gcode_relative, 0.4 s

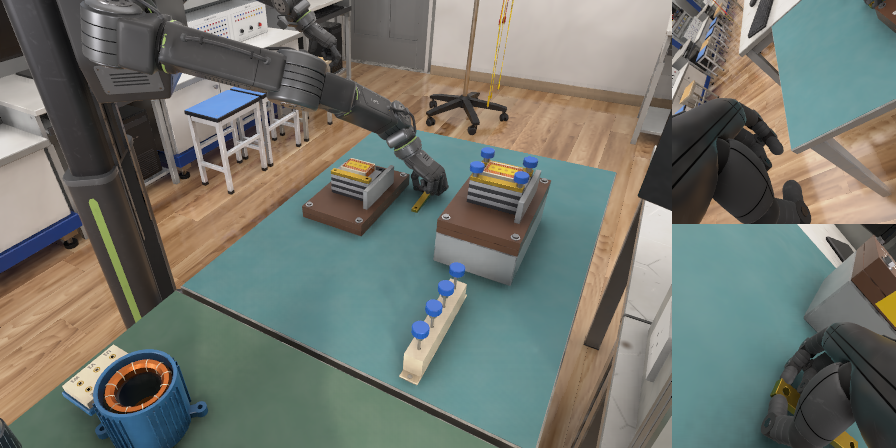R 655 -130 -3, 0 0 -100, 81 -58 0, 4, tips 15 27 90, 16 50 91, 5 37 59, -8 34 53, -18 33 48. L 453 289 181, 0 0 -100, -93 38 0, 16, tips 14 -20 90, 14 -59 92, 5 -36 62, -8 -34 55, -18 -33 50. Base. Camera 354 -1074 617, 7 81 -58, 99 -11 -3

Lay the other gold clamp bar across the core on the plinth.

T1 G91 G1 X0.4 Y0.8 Z6.9 A0.0 B0.0 C0.0 S0.0
T1 M100 (thumb) 0.3 1.0 -0.5
T1 M100 (index) 0.3 -1.0 -0.5
T1 M100 (middle) 0.0 0.0 -1.4
T1 M100 (ring) 0.0 -0.1 -1.4
T1 M100 (little) -0.1 0.0 -1.0
T2 G91 G1 X0.0 Y0.0 Z0.0 A0.0 B0.0 C0.0 S15.4
